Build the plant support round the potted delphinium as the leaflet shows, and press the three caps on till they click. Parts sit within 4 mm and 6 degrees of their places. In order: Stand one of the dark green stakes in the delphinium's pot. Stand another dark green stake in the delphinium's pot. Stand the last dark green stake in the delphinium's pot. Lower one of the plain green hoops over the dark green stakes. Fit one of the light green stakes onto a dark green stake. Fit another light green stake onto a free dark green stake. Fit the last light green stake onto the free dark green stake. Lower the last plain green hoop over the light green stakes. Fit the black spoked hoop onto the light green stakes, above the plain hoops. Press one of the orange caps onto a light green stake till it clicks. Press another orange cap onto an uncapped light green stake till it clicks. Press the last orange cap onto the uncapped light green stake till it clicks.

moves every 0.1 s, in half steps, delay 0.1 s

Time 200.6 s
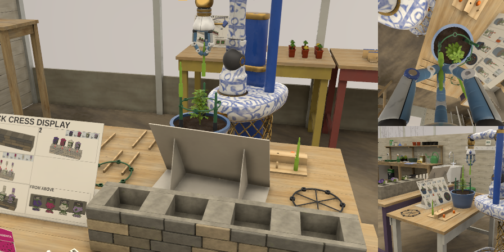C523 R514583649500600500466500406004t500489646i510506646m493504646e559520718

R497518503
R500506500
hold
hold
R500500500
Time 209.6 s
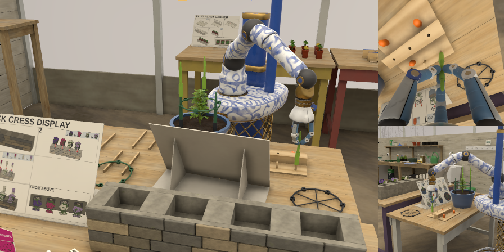C523 R608654588501600501526500403004t500491646i510507646m491505646e567556650

R475414507499498502500
R461408512t500510494i486491492m512493492
R446408517502498501500t500512493i485490490m514492491e460454540
R434412518502498501500t500513493i483489489m515492490
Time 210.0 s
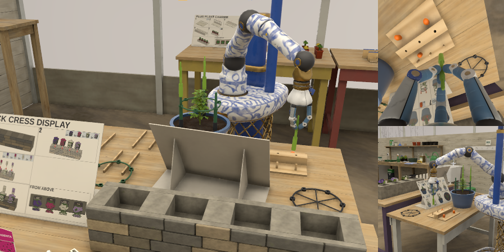C523 R602635589500600500527500404004t500492646i510506647m491505646e561546658

R426418522502498501500
R423424525502498501500
R418428525502498501500
R415430523502498501500
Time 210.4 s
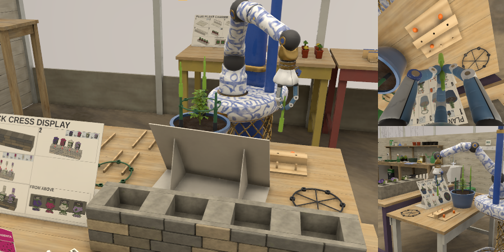C523 R589620593500600500528500404004t500492646i510506647m491505646e555539666

R414434525502496501500
R414436525
R412438525502498501500
R410438526502498501500
